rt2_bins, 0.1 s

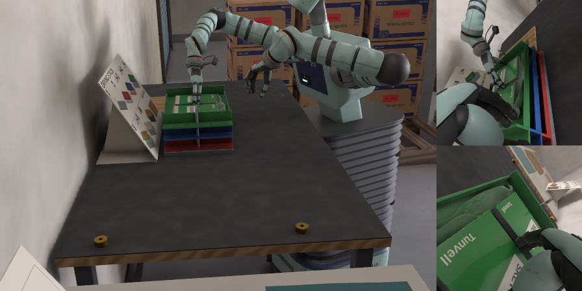R 566 -87 931, 12 -4 -99, 34 94 0, 81, tips 13 -14 101, 17 93 101, 3 93 102. L 470 203 1022, 17 -6 -98, -25 96 -10, 28, tips 13 -19 104, 18 -59 105, 3 -59 105. Base. Camera 1120 1454 1444, -35 -85 -39, -92 39 -3

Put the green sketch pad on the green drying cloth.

0 128 128 130 128 128 128 2 128 128 128 128 128 128 128 128 128 128 128 128 128 128 128 168 128 128 128 128 128 128 128 128 128 128 128 128
